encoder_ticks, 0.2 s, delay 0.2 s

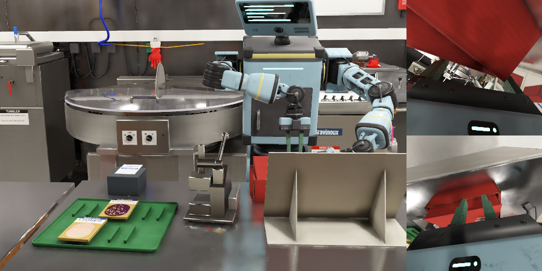R joints 106 9 -103 100 82 -76 88, 418 28 993, 17 2 -98, -7 100 1, 33. L joints 92 25 -117 58 6 49 95, 575 57 947, 5 -93 -37, 88 22 -43, 110. Torso joints 502. Base. Camera 2194 -175 1493, -97 -8 -24, -8 100 -1
3256,2151,875,3182,2985,1180,3052,33,3090,2332,721,2708,2115,2605,3130,110,502,0,0,2048

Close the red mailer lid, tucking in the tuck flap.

3323,2284,833,3341,2938,1148,2962,33,3064,2351,758,2725,2066,2592,2969,110,501,0,0,2048
